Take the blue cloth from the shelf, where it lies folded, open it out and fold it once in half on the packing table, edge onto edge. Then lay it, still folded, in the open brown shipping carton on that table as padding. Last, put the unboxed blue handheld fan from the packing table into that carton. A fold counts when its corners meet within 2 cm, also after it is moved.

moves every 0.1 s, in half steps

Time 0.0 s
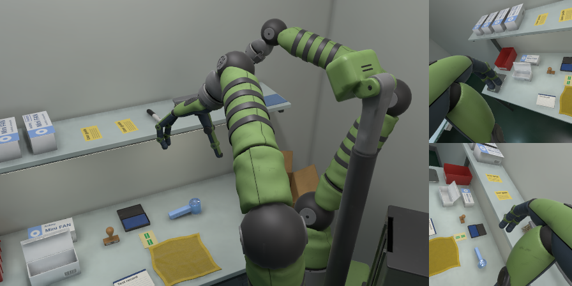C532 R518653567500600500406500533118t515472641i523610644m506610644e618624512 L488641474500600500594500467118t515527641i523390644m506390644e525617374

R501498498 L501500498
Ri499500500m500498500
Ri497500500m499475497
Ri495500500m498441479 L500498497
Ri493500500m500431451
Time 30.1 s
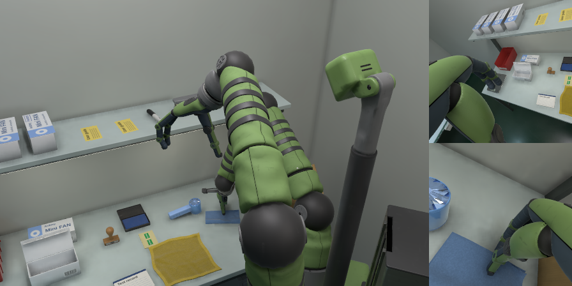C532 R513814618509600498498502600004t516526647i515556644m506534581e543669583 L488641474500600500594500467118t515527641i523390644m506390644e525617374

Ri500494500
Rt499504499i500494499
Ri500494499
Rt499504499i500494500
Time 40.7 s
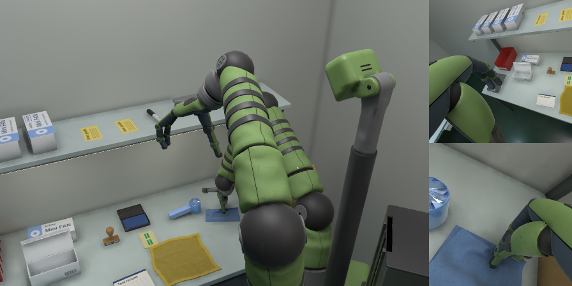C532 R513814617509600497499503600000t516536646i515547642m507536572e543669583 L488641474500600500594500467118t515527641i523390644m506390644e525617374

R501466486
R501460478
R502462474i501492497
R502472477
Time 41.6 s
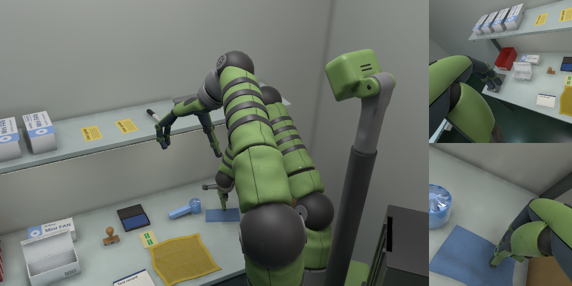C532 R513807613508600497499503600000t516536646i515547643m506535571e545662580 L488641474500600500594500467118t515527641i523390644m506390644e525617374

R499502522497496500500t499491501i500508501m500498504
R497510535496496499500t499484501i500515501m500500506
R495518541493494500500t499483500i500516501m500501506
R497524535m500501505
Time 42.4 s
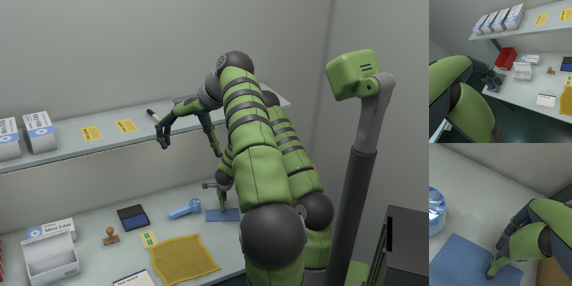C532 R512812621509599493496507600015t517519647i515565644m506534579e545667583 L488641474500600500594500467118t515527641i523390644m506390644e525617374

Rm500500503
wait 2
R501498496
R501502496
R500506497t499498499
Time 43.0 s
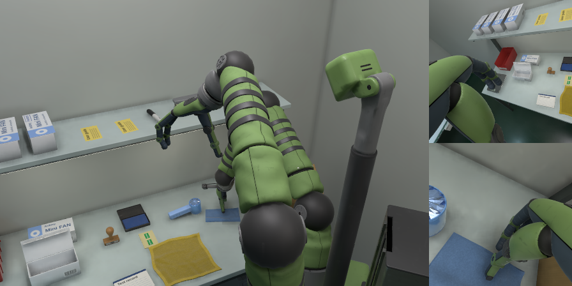C532 R512813621509599493496507600015t516519647i515564644m506534581e545668583 L488641474500600500594500467118t515527641i523390644m506390644e525617374

R501508498
R501508498
R501508498
R501508498
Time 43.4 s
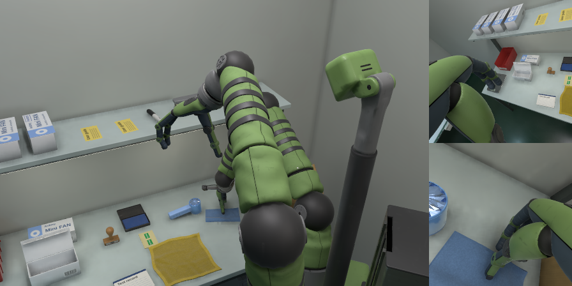C532 R512814621509599494496507600014t517520647i515563644m506534581e544669584 L488641474500600500594500467118t515527641i523390644m506390644e525617374

R501498498
Rt498498499
hold
Rt497498500m501500500
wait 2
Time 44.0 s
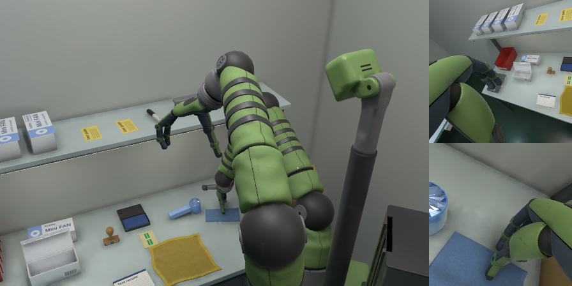C532 R512814621509599493496507600014t516519647i515563644m506533580e544669584 L488641474500600500594500467118t515527641i523390644m506390644e525617374

Rt498502500i500498500
Rt499505500i500495500
hold
Rt499505500i500495500
Rt499500500i500499500
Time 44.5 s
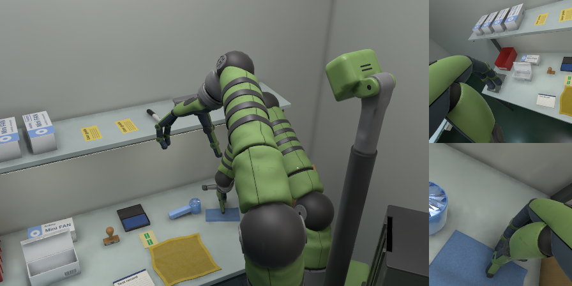C532 R512814621509599493496507600008t516523647i515558644m507534580e544669584 L488641474500600500594500467118t515527641i523390644m506390644e525617374

Rt498504500i500496499m500500499
Rt499509500i501493497m500500496
Rt499511500i501491497
Rt499510500m500500496
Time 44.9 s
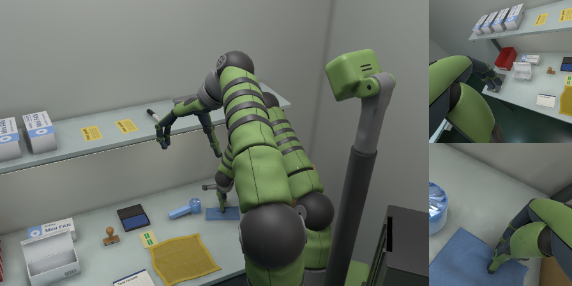C532 R512814621509599493496507600000t516529647i516551641m506534577e544669584 L488641474500600500594500467118t515527641i523390644m506390644e525617374

R501498498t499508500i500495499m500500496
Rt499505500i500498500
Rt499502500i499500501m501500496
Rt499501500m501500496
Rt499500500i500501501
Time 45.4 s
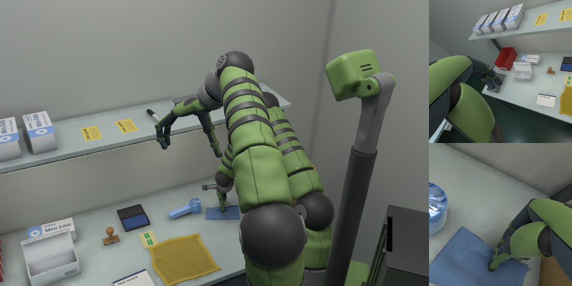C532 R512814621509599493496507600000t516531647i516550642m506535576e544669584 L488641474500600500594500467118t515527641i523390644m506390644e525617374

Ri500501501
Rt499499500m500499498
Ri499501501m500499499
Rm500499501
hold
Rm500499502
hold
Rt499502500i501497499
Rt499506499i501494497m500500498
Rt499509499i501492496m501500496
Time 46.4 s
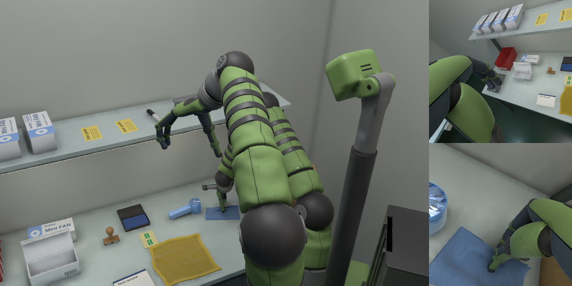C532 R512814621509599493496507600000t516530647i516550643m506534577e544669584 L488641474500600500594500467118t515527641i523390644m506390644e525617374

hold
Rt499508499i500495498m500500496
Rm500500496
Rt499508500
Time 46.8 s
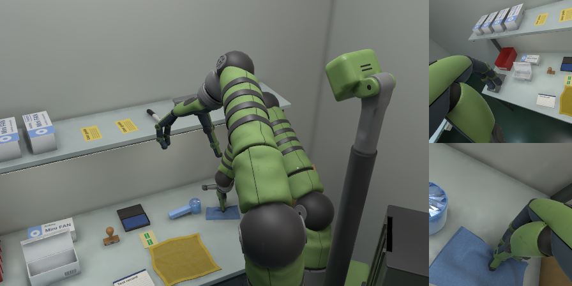C532 R512814621509599493496507600000t516532646i515548641m506535575e544669584 L488641474500600500594500467118t515527641i523390644m506390644e525617374

Rt500509500i501494499m500500496
hold
hold
Ri501493497m501500496
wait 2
R502486494m500500496
R500472490
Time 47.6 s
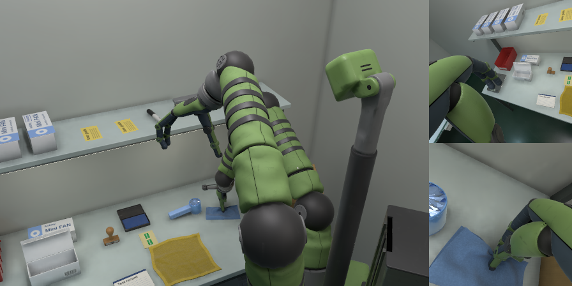C532 R513814621509599493496507600000t516533647i516548643m506536573e545669584 L488641474500600500594500467118t515527641i523390644m506390644e525617374

R500462483
R501460476m501500496
R503464472
R503470472
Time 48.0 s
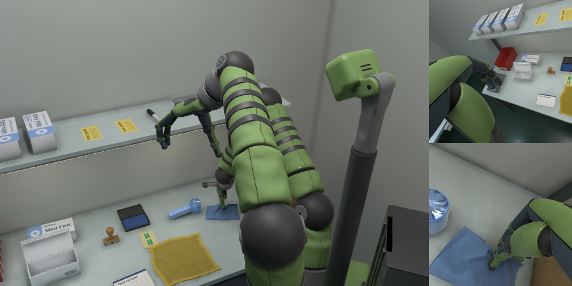C532 R512808617509599494496507600000t516533647i516548643m507536571e546663581 L488641474500600500594500467118t515527641i523390644m506390644e525617374

R503480480m500500496
hold
hold
Rm501501496
hold
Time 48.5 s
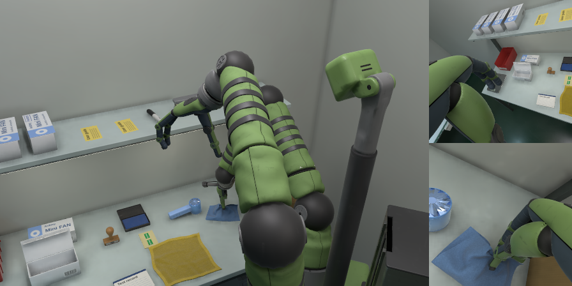C532 R513806615509599493496507600000t516533647i516548643m507536569e547661580 L488641474500600500594500467118t515527641i523390644m506390644e525617374

hold
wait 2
R500506510
R499514522
R500524530
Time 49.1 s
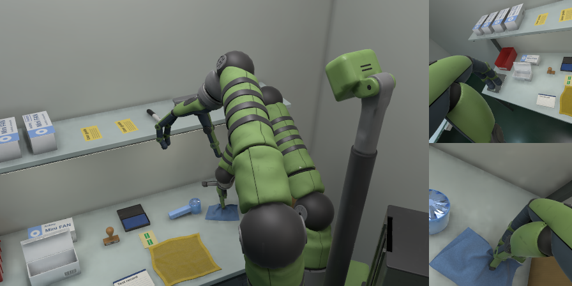C532 R512807618509599493496507600000t516533647i516548643m507536569e546662580 L488641474500600500594500467118t515527641i523390644m506390644e525617374

R500528530
R501530526
R498528519
R500518510
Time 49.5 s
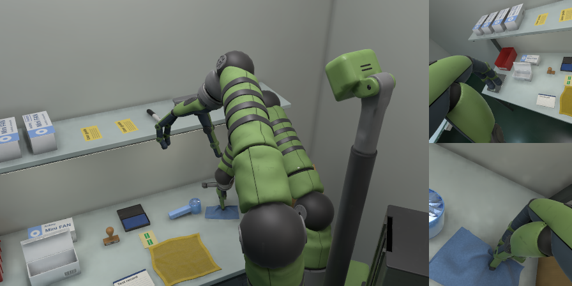C532 R512813622509599493496507600000t516533647i516548643m507536569e545667583 L488641474500600500594500467118t515527641i523390644m506390644e525617374

hold
R501500498
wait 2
Rt499506499i500495498m500500499
Rt499498500i500503500m500498503
Rt498489500i499512501m500500506
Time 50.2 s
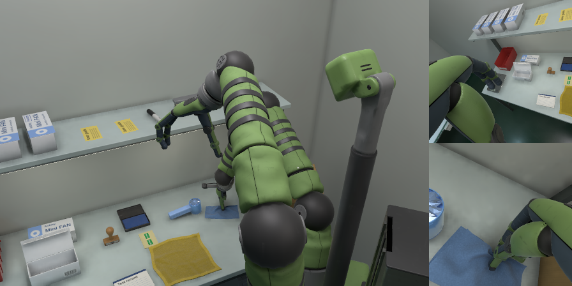C532 R512813622509599493496507600000t516532646i516549643m507536570e545669584 L488641474500600500594500467118t515527641i523390644m506390644e525617374

Rt499486500i500515501m500499506
Ri499512501
Rm500500503
Rm500500503
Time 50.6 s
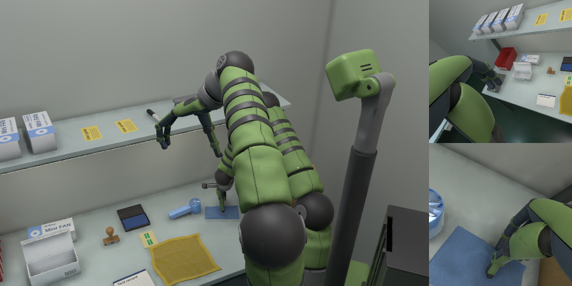C532 R512813622509599493496507600013t516520647i515564644m506534575e545669584 L488641474500600500594500467118t515527641i523390644m506390644e525617374

hold
Rm500500503
hold
Rm501500503
hold
R502494497m500500503
R502488494m500500503
R502480494
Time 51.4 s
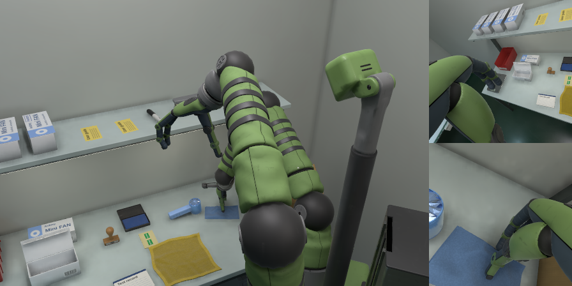C532 R512812622509599493496507600013t517520647i515564644m506533578e545668584 L488641474500600500594500467118t515527641i523390644m506390644e525617374

R500478493m500500503
R502482494m500500504
R501488496
hold
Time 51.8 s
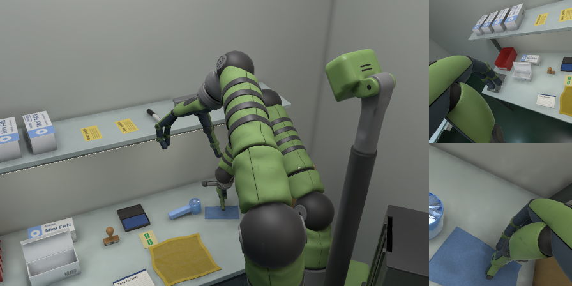C532 R512810621509599493496507600014t517520647i515564644m506533580e546666583 L488641474500600500594500467118t515527641i523390644m506390644e525617374

hold
hold
R495502506
R492508514503502500500t499498499
R490510520
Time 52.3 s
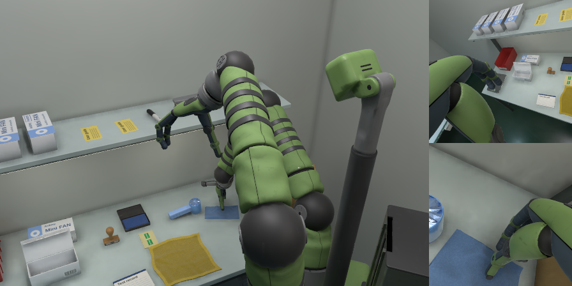C532 R511811623509599494496506600013t517520647i515564644m506533580e545667583 L488641474500600500594500467118t515527641i523390644m506390644e525617374

R490510520503502500500
R493506512503502500500
hold
Rm500500502
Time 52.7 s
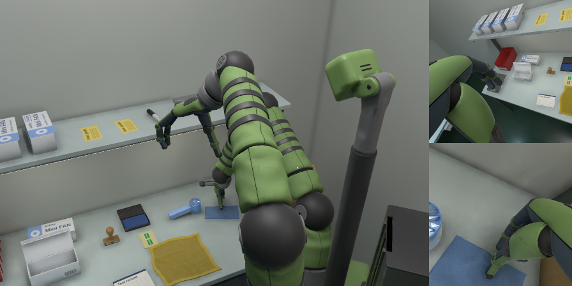C532 R510812625509599495497505600013t517520647i515564644m506533580e544669584 L488641474500600500594500467118t515527641i523390644m506390644e525617374

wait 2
R501500498
R501504498t499497498m500501502
R501506498
R501508498t499497498
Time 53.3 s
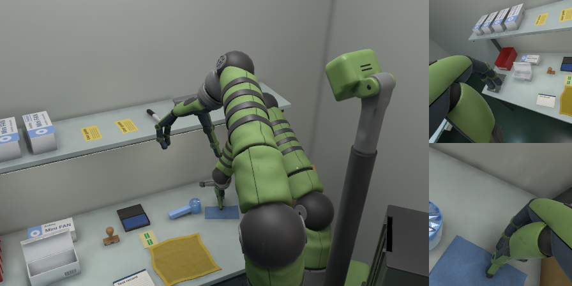C532 R510813625509599495497505600011t517522647i515564644m506534581e543670584 L488641474500600500594500467118t515527641i523390644m506390644e525617374

R501508498
R501510498m500500501
R501510498t498495499
R501498498t498494499
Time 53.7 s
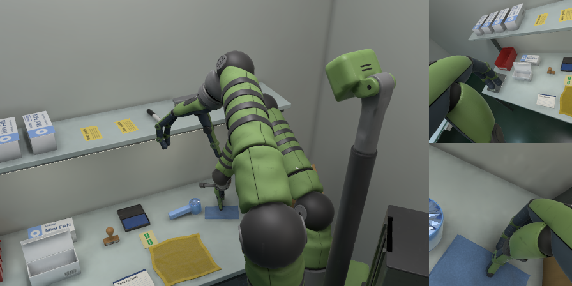C532 R510814626509599495497505600011t517523647i515564644m506534581e543671584 L488641474500600500594500467118t515527641i523390644m506390644e525617374

Rt498493499
Rt498493499m500499500
Rt497494500m501499499
Rt497494500
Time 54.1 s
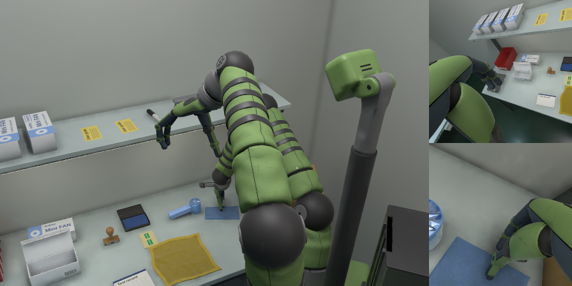C532 R510814626509599495497505600015t516519647i515564644m506533581e543671584 L488641474500600500594500467118t515527641i523390644m506390644e525617374

hold
hold
Rt498501500i500497500
Rt499504500i500495500
R501496498t499504500i500495500
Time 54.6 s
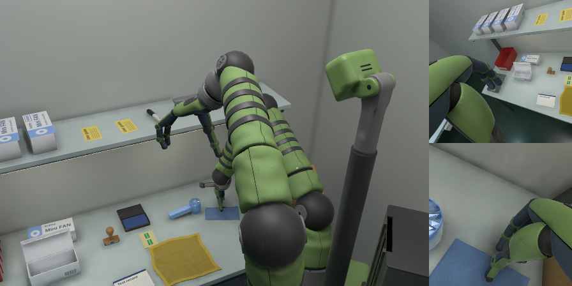C532 R510814626509599495497505600014t516517647i515562644m506532581e543671584 L488641474500600500594500467118t515527641i523390644m506390644e525617374

R501496498t499505500i500495500m500501500
Rt499505500i500496500
Rt499504500
Rt499504500
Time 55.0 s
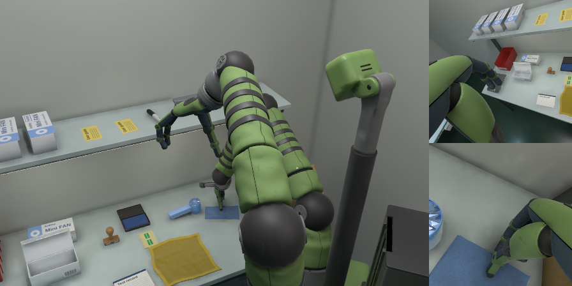C532 R510814626509599495497505600007t516523647i515557644m506533581e543671584 L488641474500600500594500467118t515527641i523390644m506390644e525617374

Rt499502500i500496499
Rt499506500i501493498m500500497
Rt499500500i500499500m500500501
Rt499504500i500497499m501500500
Rt499507500i500495498m501500497
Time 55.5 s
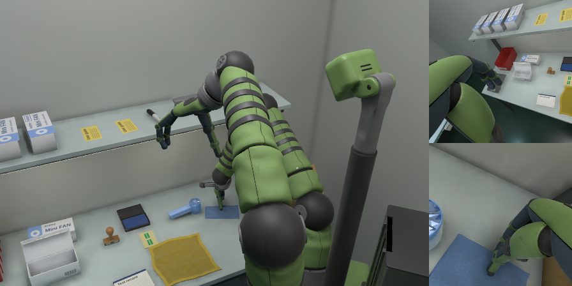C532 R510814626509599495497505600003t516525647i515554643m506534580e543671584 L488641474500600500594500467118t515527641i523390644m506390644e525617374

hold
Rm500500496
Rt499502500i500499501m500500496
Rt499500499i500501501m500500496
Ri500502501m500500496
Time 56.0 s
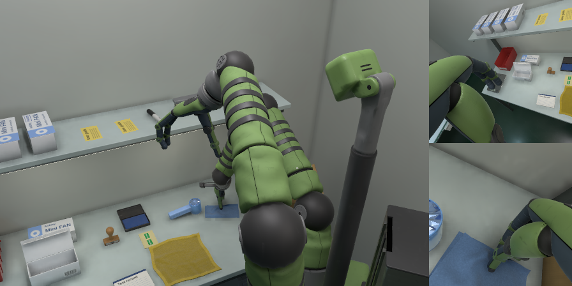C532 R510814626509599495497505600000t517530647i516549642m506535577e543670584 L488641474500600500594500467118t515527641i523390644m506390644e525617374

Ri500501501
Rt498500500m500499498
Rm500499500
Rm500499501
Rt499504500i500496499
Rt499508500i500493498m500500497
Rt500510500i501492497m500500496
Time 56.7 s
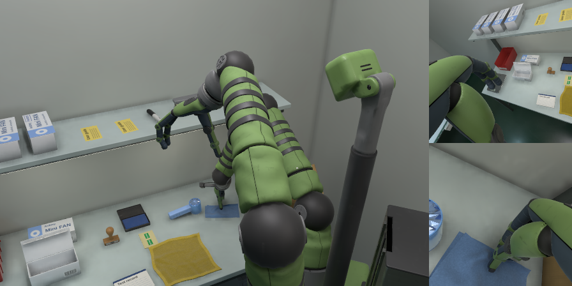C532 R510814626509599495497505600000t516531647i516547642m506535577e543671584 L488641474500600500594500467118t515527641i523390644m506390644e525617374

Rt499509499i500494497
Ri501494498m501500496
hold
Rt499508500i501493498m500500496
Rt499509499m500500496
hold
Ri501492497m501500496
hold
Rt499509500m500500496
Rt499510499i501491496
hold
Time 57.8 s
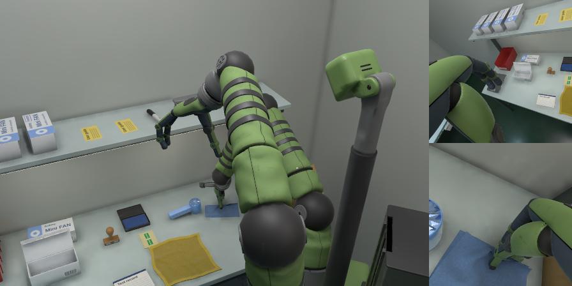C532 R510814626509599495497505600000t516534646i515545643m506536572e543671584 L488641474500600500594500467118t515527641i523390644m506390644e525617374

R501494496m501500496
R502484494
R501472488m500500496
R502462481
